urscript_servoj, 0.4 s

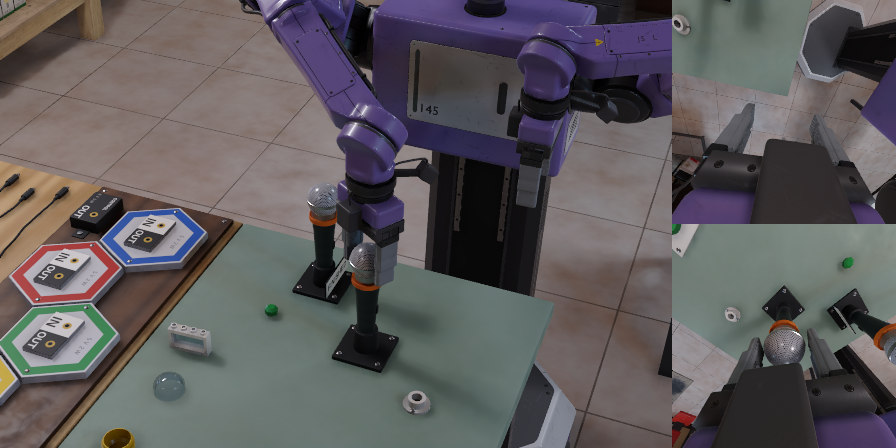R joints 133 9 50 88 -19 -81 109, 502 -24 170, 0 0 -100, -53 -85 0, 64. L joints 155 55 58 138 -19 -100 13, 301 160 232, 0 -1 -100, -100 -4 0, 80. Torso joints 663. Camera 1642 399 1118, -75 -31 -59, -39 92 0
servoj([2.3163, 0.1524, 0.8690, 1.5295, -0.3376, -1.4163, 1.8993]) # right
rq_move(81) # right
servoj([2.6969, 0.9521, 1.0124, 2.4021, -0.3281, -1.7379, 0.2222]) # left
rq_move(37) # left
set_torso([0.663])

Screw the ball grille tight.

servoj([2.1372, 0.2684, 1.1027, 1.5275, -0.5260, -1.5975, 1.0280]) # right
servoj([2.6981, 0.9523, 1.0125, 2.4016, -0.3262, -1.7395, 0.2224]) # left
